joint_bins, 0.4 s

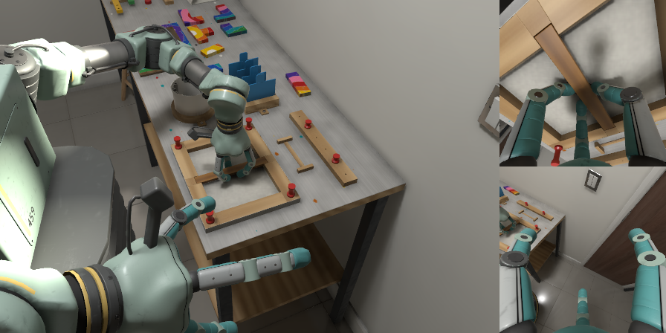R joints 69 69 -14 144 -125 103 -67, 406 -254 395, 79 39 -48, 36 -92 -16, 142, tips 0 -82 147, 71 41 147, -71 41 147. L joints 66 48 -75 111 -143 113 127, 451 239 18, 0 0 -100, -24 97 0, 27, tips 0 23 146, 16 -12 145, -17 -12 145. Torso joints 347. Base. Camera 377 -488 790, 11 69 -72, 99 -16 1

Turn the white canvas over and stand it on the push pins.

128 128 128 128 128 128 128 255 128 128 128 128 128 128 128 128 128 120 133 128 162 120 135 152 22 128 129 129 130 128 129 127 128 129 128 128 128 128
